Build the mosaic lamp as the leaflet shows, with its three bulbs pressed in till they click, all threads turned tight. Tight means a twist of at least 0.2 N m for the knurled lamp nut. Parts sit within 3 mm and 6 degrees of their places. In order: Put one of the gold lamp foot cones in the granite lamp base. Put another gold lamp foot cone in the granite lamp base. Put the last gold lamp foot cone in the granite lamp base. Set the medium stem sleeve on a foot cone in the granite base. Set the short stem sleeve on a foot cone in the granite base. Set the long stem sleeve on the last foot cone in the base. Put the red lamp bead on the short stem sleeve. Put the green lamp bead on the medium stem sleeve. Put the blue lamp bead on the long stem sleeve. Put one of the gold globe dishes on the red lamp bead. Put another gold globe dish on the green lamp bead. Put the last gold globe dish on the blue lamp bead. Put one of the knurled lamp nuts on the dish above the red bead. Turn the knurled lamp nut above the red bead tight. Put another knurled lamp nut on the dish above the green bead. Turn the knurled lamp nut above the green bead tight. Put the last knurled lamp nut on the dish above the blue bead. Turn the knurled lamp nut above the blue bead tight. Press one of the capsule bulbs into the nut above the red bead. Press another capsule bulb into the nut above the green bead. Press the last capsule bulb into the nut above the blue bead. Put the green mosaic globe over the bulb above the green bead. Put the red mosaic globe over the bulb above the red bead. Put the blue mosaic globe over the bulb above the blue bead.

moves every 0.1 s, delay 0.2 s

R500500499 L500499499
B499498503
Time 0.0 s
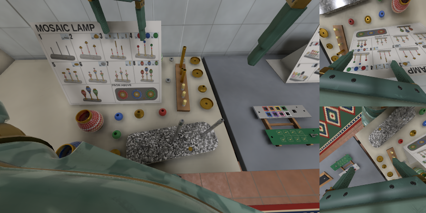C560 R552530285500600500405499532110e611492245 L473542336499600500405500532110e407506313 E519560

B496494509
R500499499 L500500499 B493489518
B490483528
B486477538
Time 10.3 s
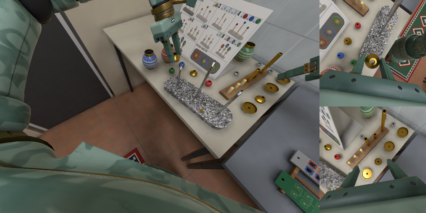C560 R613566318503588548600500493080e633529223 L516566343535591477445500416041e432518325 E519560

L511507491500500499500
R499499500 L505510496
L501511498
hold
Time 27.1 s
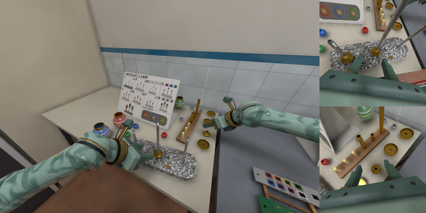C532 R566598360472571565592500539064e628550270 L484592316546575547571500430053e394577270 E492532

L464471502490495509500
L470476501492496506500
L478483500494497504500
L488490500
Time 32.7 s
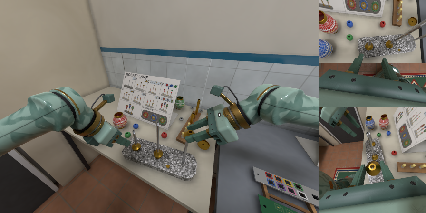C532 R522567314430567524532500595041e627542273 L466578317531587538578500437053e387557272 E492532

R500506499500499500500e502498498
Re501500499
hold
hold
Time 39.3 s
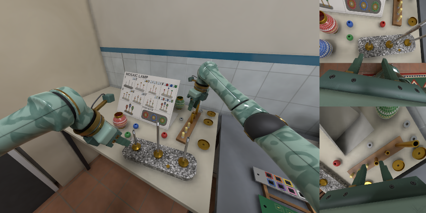C532 R548585380489598514582501558037e576555308 L466578317531587538578500437053e387557271 E492532

R499501500
hold
R499502499
R499509498
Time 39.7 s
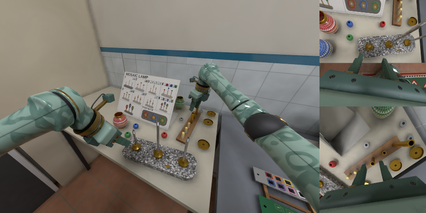C532 R549586380490598514582500558037e577556308 L466578317531587538578500437053e387557272 E492532

R499516498
R499519498
R499519498
R500517499
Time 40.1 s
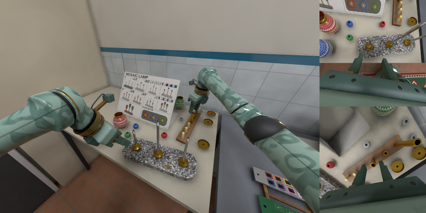C532 R548591380490598514582500558037e577560307 L466578317531587538578500437053e387557271 E492532

R501513500
R500507499
R500502499
hold
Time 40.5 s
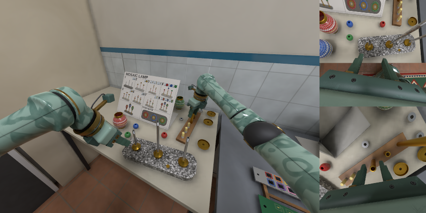C532 R548597380490598514582500558037e578563306 L466578317531587538578500437053e387557271 E492532

hold
R500499500500500500463
hold
hold
hold
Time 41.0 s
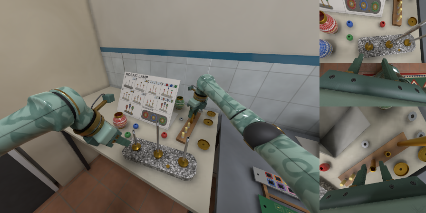C532 R548597380490598514582500558015e578563306 L466578317531587538578500437053e387557272 E492532

R500496499
R500488499
R500480499
R499473496
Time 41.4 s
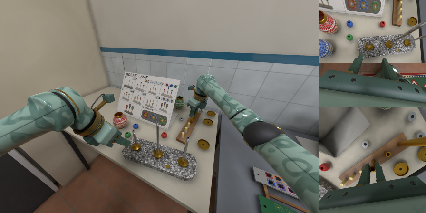C532 R548596380490598514582500558015e578562306 L466578317531587538578500437053e387557271 E492532

R498471490
R496469478
R493470466
R491473458
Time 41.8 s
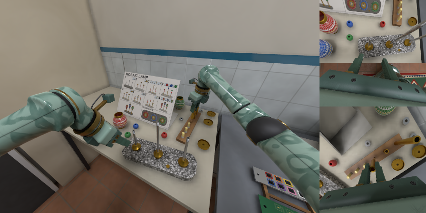C532 R547584375490598515582500558015e581558306 L466578317531587538577500437053e387557271 E492532

R490476455
R489477453
R489477454
R488475454
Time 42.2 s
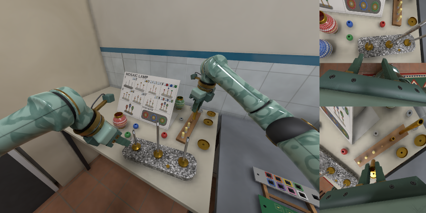C532 R543573357490598516582499558015e593554302 L466578317531587538577500437053e387557271 E492532

R487474455e516469493
R485475455e514467492
R484476455
R483478454
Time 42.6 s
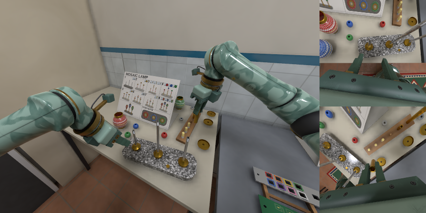C532 R538563339490598515582499558015e600542299 L466578317531587538577500437053e387557271 E492532

R482482455
R482486456
R482489459
R486493467
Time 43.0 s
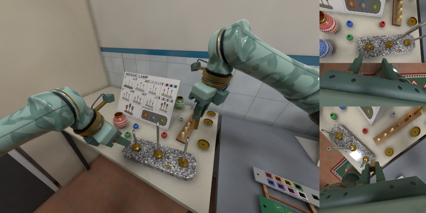C532 R531555320491598515582499558015e601531298 L466578317531587538577500437053e387557272 E492532

R490496476
R495498487
hold
hold
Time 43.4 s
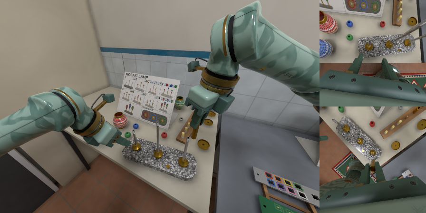C532 R526553310491598515582499558015e599526298 L466578317531587538577500437053e387557272 E492532

R495501506
R491502511500500501500
R492506510
R496508505
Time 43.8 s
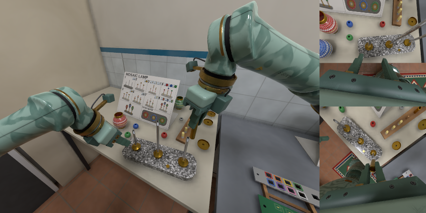C532 R524554312490599514582500558015e597527299 L466578317531587538578500437053e387557272 E492532

R499509501 L500499499
R500509499
hold
hold
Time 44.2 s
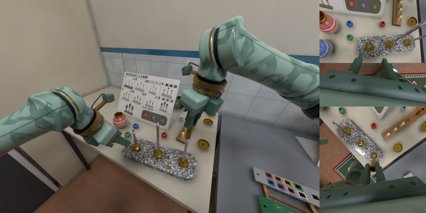C532 R523558314490598514582500558015e596530300 L466578317531587538578500437053e387557271 E492532

R500499500
hold
R500501499
R500510499
R500521499
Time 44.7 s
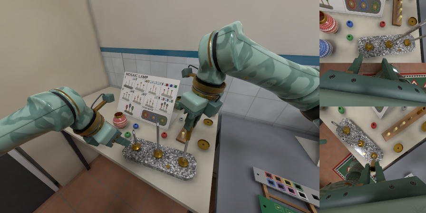C532 R523559314490598514582500558015e596531300 L466578317531587538578500437053e387557271 E492532

R501531499
R500536500
R500539500e501534501
R500538499e501535499
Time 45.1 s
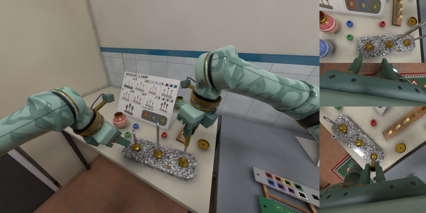C532 R523571314490598514582500558015e598540301 L466578317531587538578500437053e387557271 E492532

R500534499
R500527499
R500519499
R500513499
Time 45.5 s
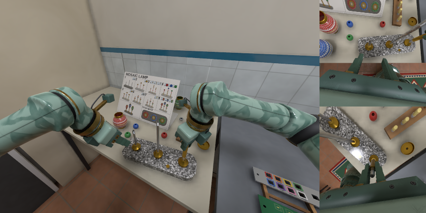C532 R523586314490598514582500558015e598553300 L466578317531587538578500437053e386557271 E492532

R500506499
hold
hold
R500501500500500500514
hold
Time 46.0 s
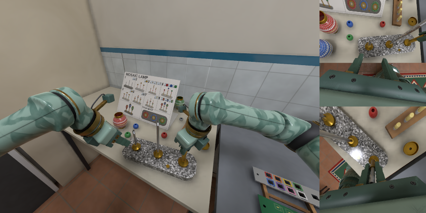C532 R523589314490598514582500558015e598556300 L466578317531587538578500437053e387557272 E492532

hold
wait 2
R500501499
hold
hold
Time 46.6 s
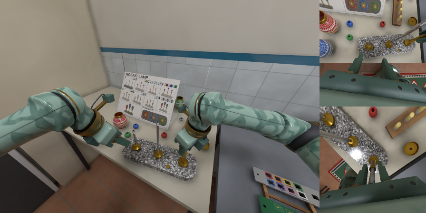C532 R523590314490598514582500558029e598556299 L466578317531587538578500437053e387557271 E492532

hold
R500487500
R500474500
R500466500
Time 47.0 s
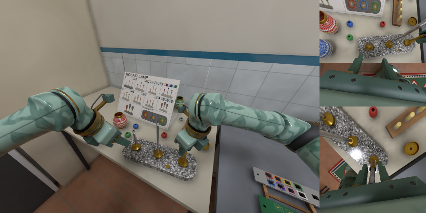C532 R523588314490598514582500558029e598555300 L466578317531587538578500437053e386557271 E492532

R501463501
R502457503
R503451506
R507449512
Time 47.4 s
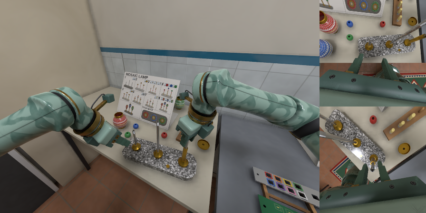C532 R524569315489598515582500558029e598542301 L466578317531587538578500437053e387557271 E492532

R512452520499499499500
R521467530500499500500
R528483538503499502500
R533501541507499504500
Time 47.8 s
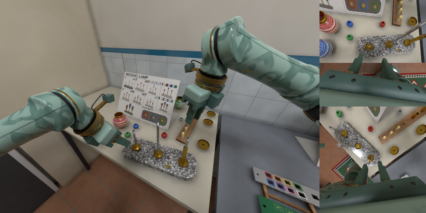C532 R529553323489598514581500559029e599530299 L466578317531587538578500437053e387557272 E492532

R535513541510500506500e521541492
R535521536511500508500
R533525531512500508500
R527523523511500507500
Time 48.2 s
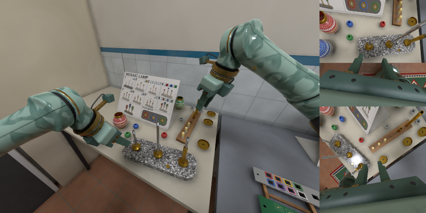C532 R543556340480595525580501560029e606544295 L466578317531587538578500437053e386557271 E492532

R519518515508500505500
R510510508
R503504503
hold
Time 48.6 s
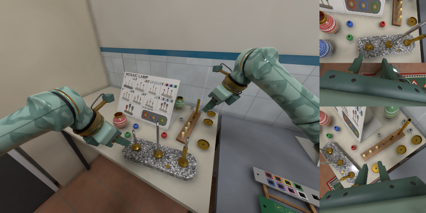C532 R551564347473590535580501560029e612556290 L466578317531587538577500437053e386557271 E492532

hold
R500500499501500500500 B500500501
B500500510
B499499527
B499499544
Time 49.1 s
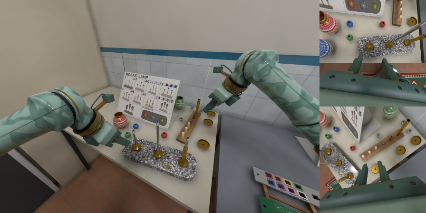C532 R551564347473589536580500560029e611557290 L466578317531587538578500437053e386557271 E492532

B499499555
B499499561
B499499561
R500499499 B500499554
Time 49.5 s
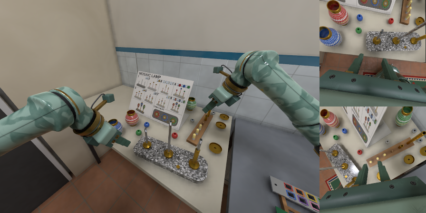C532 R551564347473589536580500560029e610557292 L466578317531587538578500437053e385557269 E492532

B500499541
B500500522
hold
hold
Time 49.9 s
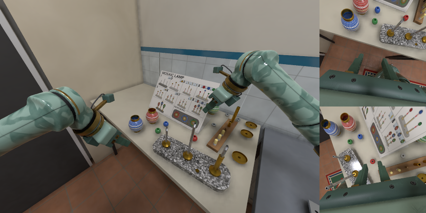C532 R551564347473590536580500560029e612556290 L466578317531587538577500437053e386557271 E492532

hold
hold
R502500500500501500508
R512505503498506499500
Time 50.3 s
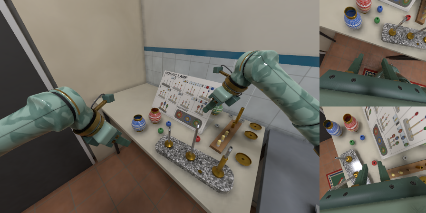C532 R551564347473589536580500560029e612557289 L466578317531587538578500437053e387557271 E492532

R524510506496512497500
R536516510494515496500
R543520513493517496500
R548523514493519496500
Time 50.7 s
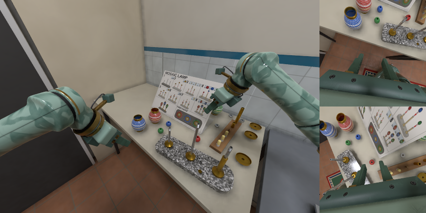C532 R558567349480592535586500550037e614556287 L466578317531587538578500437053e387557271 E492532

R549524515492520497500
R548524516491522497500
R547524517489524497500
R545523519488525498500
